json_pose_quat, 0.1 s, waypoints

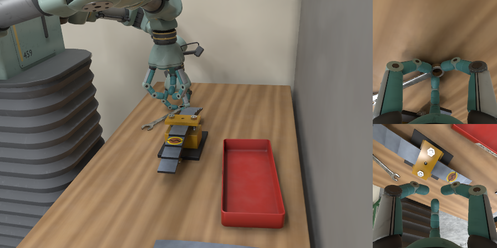R 445 44 1012, 1 0 -100, 1 -100 0, 27, tips 0 -21 133, 18 11 132, -18 11 132. L 396 347 839, 4 8 -100, 38 92 9, 23, tips 0 22 132, 14 -8 129, -18 -9 130. Base. Camera 698 -824 1368, -21 87 -44, 98 21 -4
{"right": {"position": [0.445, 0.044, 1.012], "rotation": [0.000, -1.000, -0.003, -0.003], "gripper": 0.027, "thumb": [0.000, -0.021, 0.133], "index": [0.018, 0.011, 0.132], "middle": [-0.018, 0.011, 0.132]}, "left": {"position": [0.396, 0.347, 0.839], "rotation": [0.013, 0.196, 0.980, 0.042], "gripper": 0.023, "thumb": [0.000, 0.022, 0.132], "index": [0.014, -0.008, 0.129], "middle": [-0.018, -0.009, 0.130]}, "base": [0.000, 0.000, 0.000]}

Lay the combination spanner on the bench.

{"right": {"position": [0.444, 0.044, 1.012], "rotation": [-0.001, -1.000, -0.003, -0.011], "index": [0.019, 0.011, 0.133], "middle": [-0.019, 0.011, 0.133]}, "left": {"position": [0.396, 0.347, 0.840], "rotation": [0.011, 0.191, 0.981, 0.042], "gripper": 0.008, "thumb": [0.000, 0.023, 0.132], "index": [0.015, -0.008, 0.129], "middle": [-0.018, -0.009, 0.131]}}
